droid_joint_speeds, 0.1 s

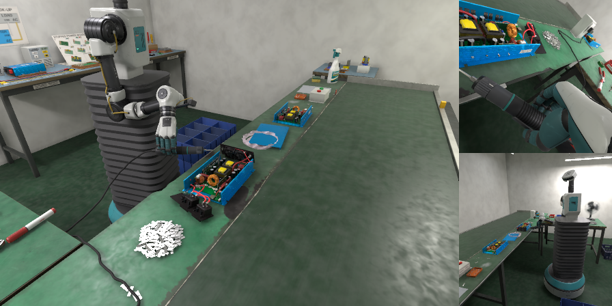R joints 1 1 111 -32 -95 66, 374 -325 41, 1 5 -100, 30 -95 -4, 33, tips 15 19 124, 21 66 126, 4 67 125, -12 67 122, -27 65 109. Torso joints 330. Base. Camera 864 -1184 556, -25 84 -48, 96 28 0

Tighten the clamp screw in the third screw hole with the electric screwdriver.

[0.04, 0.00, -0.08, -0.08, -0.28, 0.50, 0.81, 0.000, 0.000, 0.000, 0.000, 0.000, 0.000, 0.000, 0.000, 0.000, 0.000, 0.000, 0.000, 0.000, 0.000, 0.000, 0.000, 0.000, 0.000, 0.00]
